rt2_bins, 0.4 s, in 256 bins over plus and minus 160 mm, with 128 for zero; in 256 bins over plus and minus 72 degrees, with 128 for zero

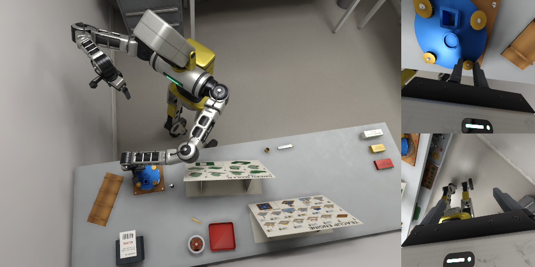R 290 -200 330, 0 0 -100, -1 -100 0, 110. L 519 46 68, 0 0 -100, 66 -75 0, 24. Base. Camera 556 471 1329, -30 -20 -93, -59 80 2

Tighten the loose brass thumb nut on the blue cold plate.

0 128 128 128 128 128 128 0 128 129 128 127 128 46 223 128 128 128
